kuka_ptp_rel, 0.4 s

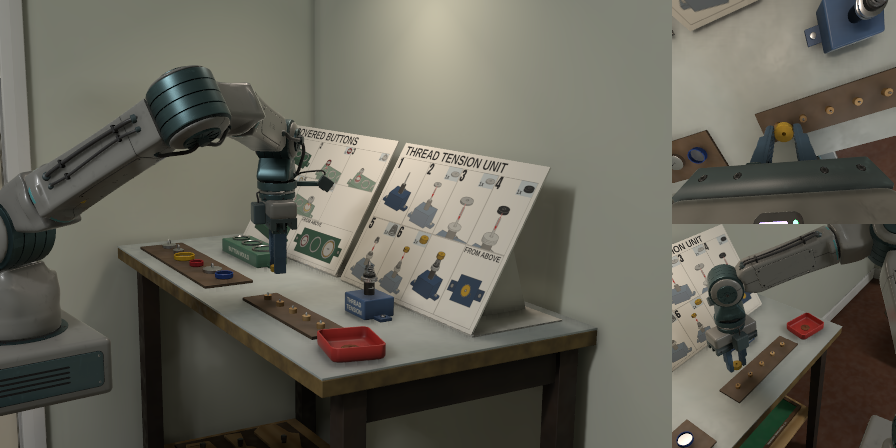R joints 64 58 85 112 -61 74 -117, 511 -68 73, 1 1 -100, -35 -94 -1, 26. Torso joints 425. Camera -390 -1490 469, 58 80 -19, 81 -59 0

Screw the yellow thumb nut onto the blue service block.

PTP_REL {A1 1.31, A2 3.02, A3 2.92, A4 -13.68, A5 -0.04, A6 9.51, A7 -25.94}
GRIP(22.5)
SET_torso({t1 0.9})
